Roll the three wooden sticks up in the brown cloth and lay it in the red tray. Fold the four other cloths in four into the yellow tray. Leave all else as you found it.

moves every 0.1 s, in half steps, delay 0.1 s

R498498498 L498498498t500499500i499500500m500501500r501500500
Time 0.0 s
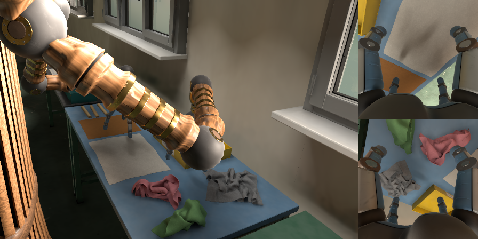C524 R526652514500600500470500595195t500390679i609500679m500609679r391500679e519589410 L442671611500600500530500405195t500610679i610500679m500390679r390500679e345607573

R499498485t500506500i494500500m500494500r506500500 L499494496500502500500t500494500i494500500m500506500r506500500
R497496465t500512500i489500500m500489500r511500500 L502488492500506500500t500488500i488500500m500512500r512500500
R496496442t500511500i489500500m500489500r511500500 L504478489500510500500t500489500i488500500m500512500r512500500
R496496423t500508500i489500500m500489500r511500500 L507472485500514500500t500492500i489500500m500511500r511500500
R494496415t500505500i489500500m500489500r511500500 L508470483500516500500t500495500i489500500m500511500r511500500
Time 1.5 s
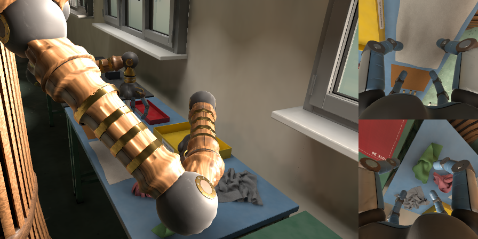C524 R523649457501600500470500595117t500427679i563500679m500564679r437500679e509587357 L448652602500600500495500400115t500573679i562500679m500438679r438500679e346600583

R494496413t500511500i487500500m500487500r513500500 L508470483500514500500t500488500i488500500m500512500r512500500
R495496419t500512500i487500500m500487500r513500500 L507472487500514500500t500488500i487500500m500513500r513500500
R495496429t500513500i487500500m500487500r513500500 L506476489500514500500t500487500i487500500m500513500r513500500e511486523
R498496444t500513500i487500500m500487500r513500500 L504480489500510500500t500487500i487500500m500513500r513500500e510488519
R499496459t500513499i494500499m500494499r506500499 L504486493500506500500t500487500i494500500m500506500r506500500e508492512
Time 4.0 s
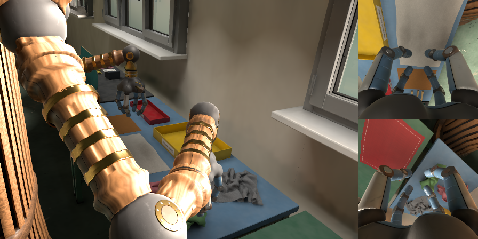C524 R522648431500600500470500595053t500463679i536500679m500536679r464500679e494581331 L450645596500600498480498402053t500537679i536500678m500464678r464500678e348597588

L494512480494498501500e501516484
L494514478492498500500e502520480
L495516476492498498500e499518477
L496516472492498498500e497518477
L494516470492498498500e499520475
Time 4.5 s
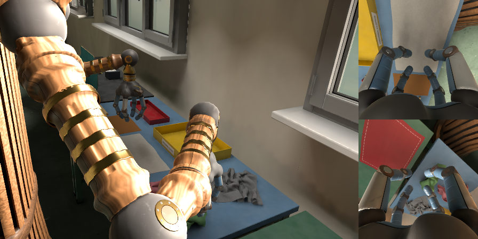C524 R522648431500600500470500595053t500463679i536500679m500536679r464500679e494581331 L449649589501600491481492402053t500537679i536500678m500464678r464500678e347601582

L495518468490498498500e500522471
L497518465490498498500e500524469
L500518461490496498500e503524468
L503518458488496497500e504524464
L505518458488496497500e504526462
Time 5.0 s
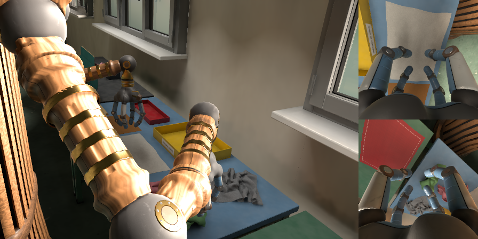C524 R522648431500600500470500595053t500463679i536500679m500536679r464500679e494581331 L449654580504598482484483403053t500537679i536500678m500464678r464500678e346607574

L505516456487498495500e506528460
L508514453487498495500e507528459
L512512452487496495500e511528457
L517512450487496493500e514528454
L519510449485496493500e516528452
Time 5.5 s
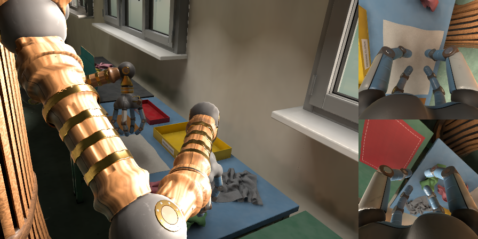C524 R522648431500600500470500595053t500463679i536500679m500536679r464500679e494581331 L452659566509595471486472405053t500537679i536500678m500464678r464500678e348614562

L523506450485496493500e520528453
L529502449486498491500e525528452
L533498450486498489500e527528451
L537494451486496489500e531528451
L541490452488496489500e535528452
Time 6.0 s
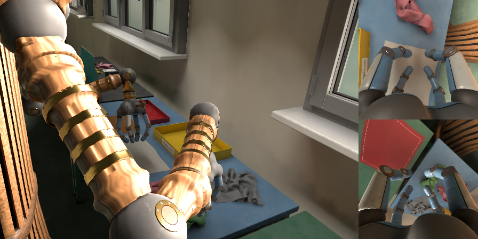C524 R522648431500600500470500595053t500463679i536500679m500536679r464500679e494581331 L460660553517590459486461409053t500537679i536500678m500464678r464500678e352622548

L545486454488496487500e539526453
L550480458486498487500e543524454
L553476460487498485500e548522455
L557472463489498485500e548520455
L558468467489498483500e552520460
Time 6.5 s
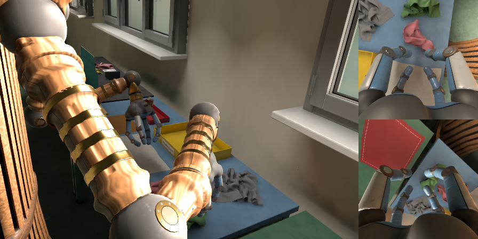C524 R522648431500600500470500595053t500463679i536500679m500536679r464500679e494581331 L476654539530580449483452414053t500537679i536500678m500464678r464500678e363629535

L559464472489498483500e553518462
L558462476491496484500e556514467
L558460480493496484500e555510471
L555460483493498486500e556508477
L552462487495500487500e555506481
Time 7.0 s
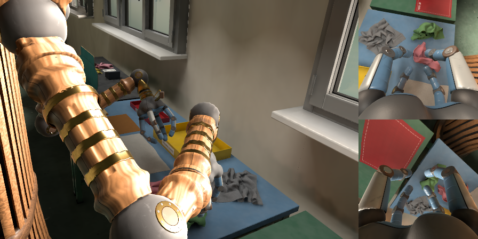C524 R522648431500600500470500595053t500463679i536500679m500536679r464500679e494581331 L494644532543570443477448418053t500537679i536500678m500464678r464500678e377633525

L548468488496500489500e550506484
L543472489496500491500e545504489
L539476488497500493500e541502490
L534480487497500493500e536500493
L529486488499502496500e533500497
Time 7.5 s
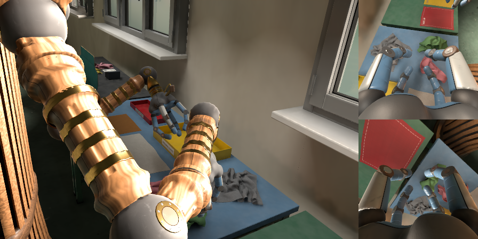C524 R522648431500600500470500595053t500463679i536500679m500536679r464500679e494581331 L507636528549564441473447420053t500537679i536500678m500464678r464500678e391634522

L527492489e533500499
L525494489500502498500e531500500
L524494491500502500500e528498502
L524494493502502500500
L522496494502504500500
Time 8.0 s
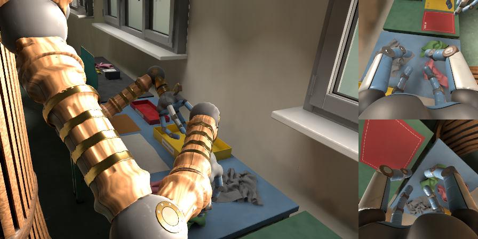C524 R522648431500600500470500595053t500463679i536500679m500536679r464500679e494581331 L516634525548564440470447421053t500537679i536500678m500464678r464500678e399634521

L520496494502504500500
L519498498504502501500
L518498500506502501500e521498515
L518498502506502501500e520498521
L519500506506502501500e523496525
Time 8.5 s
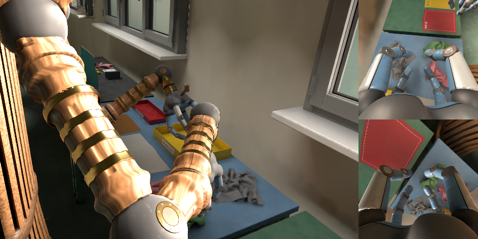C524 R522648431500600500470500595053t500463679i536500679m500536679r464500679e494581331 L521633524545566440469449420053t500537679i536500678m500464678r464500678e406633523

L521502509508504502500e527494528
L518504512509504504500e525494528
L512506511507502504500e519494525
L510508510507502504500e513494523
L507508514507502504500e513494527
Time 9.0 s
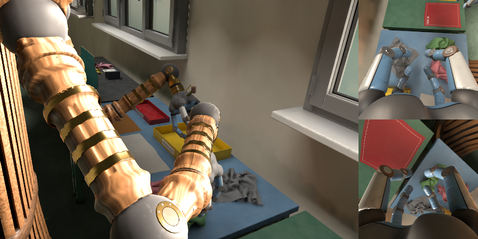C524 R522648431500600500470500595053t500463679i536500679m500536679r464500679e494581331 L526635526542572444468454417053t500537679i536500678m500464678r464500678e411632529

L505506513510504502500e512494529
L507508514510506502500e513494534
L509506514512508501500e514490538
L512502511515512497500e513488544
L513496507517516496500e516486550
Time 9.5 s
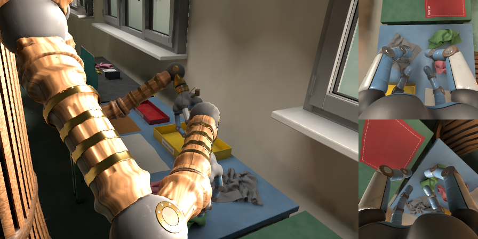C524 R522648431500600500470500595053t500463679i536500679m500536679r464500679e494581331 L529638530537578449463462415053t500537679i536500678m500464678r464500678e414631537

L514492503518522492500e519484555
L515484499521528488500e520480559
L515480495521530486500e519474563
L512478492522532484500e519472565
L506480491523534487500e517472563
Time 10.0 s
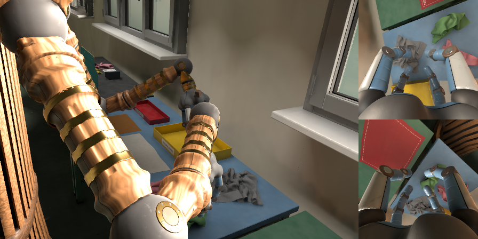C524 R522648431500600500470500595053t500463679i536500679m500536679r464500679e494581331 L534635529533584457440484422053t500537679i536500678m500464678r464500678e418626552

L502482490521534486500e518470561
L498486491521534488500e514468558
L493490492521534490500e513466556
L491492494520532492500e511466555
L487496495518532492500e509466553
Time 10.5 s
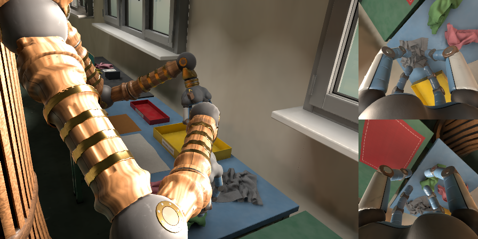C524 R522648431500600500470500595053t500463679i536500679m500536679r464500679e494581331 L534631527530589466417507445053t500537679i536500678m500464678r464500678e421617569

L482500496518532494500e508466551
L480506498517530496500e508464549
L478508499517528497500e506464546
L475510503516528499500e505464544
L472514504516528499500e505464544
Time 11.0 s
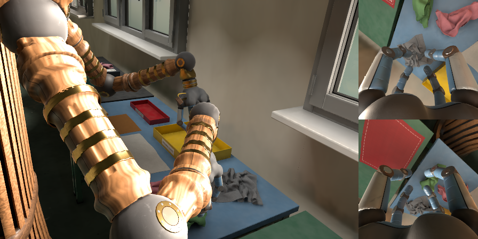C524 R522648431500600500470500595053t500463679i536500679m500536679r464500679e494581331 L529633527526593474405519473053t500537679i536500678m500464678r464500678e422608582

L470516506514526501500e503464542
L469516510514526503500e502466537
L467518511514526503500e501466535
L465520511512524503500e499466535
L466520513511522504500e499466533
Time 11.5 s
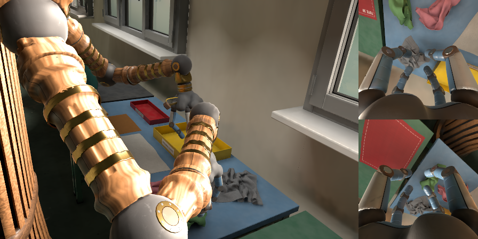C524 R522648431500600500470500595053t500463679i536500679m500536679r464500679e494581331 L521639529519596482402520501053t500537679i536500678m500464678r464500678e422599594

L466518515511520504500e500468529
L466518515511518504500e500468527
L466518515509518506500e499470524
L466518517509518506500e499472522
L466518517509516506500e500474520
